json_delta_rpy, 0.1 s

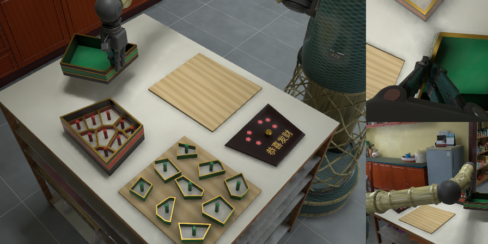R 692 -644 139, -1 0 -100, 8 -100 0, 6. Base. Camera 1444 212 1049, -54 -40 -74, -60 80 0

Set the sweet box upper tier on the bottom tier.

{"arm": {"position": {"x": 3.6, "y": 1.6, "z": 2.0}, "rotation": {"roll": -0.3, "pitch": 0.1, "yaw": 4.2}, "grip": 0.00}}
